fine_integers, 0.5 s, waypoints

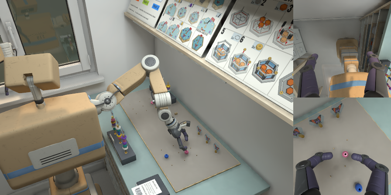R -177 -630 63, -30 -42 -86, -81 59 0, 44, tips 0 -30 130, 0 30 130. L 397 98 320, 0 0 -100, 0 -100 0, 126, tips 0 75 146, 0 -74 147. Base. Camera -953 -87 1001, 77 -32 -56, -42 -91 -5
-17656,-62976,6346,11946,-23583,3339,4376,0,-3050,13009,0,2986,13041,39708,9763,32021,-31394,10,40,12610,0,7456,14601,0,-7407,14654,0,0,0

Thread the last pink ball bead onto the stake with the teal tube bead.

-18994,-62576,3962,10372,-24186,2798,4436,0,-3044,13010,0,3012,13121,39737,9759,32013,-31388,9,40,12610,0,7456,14601,0,-7407,14654,-2,-2,-2
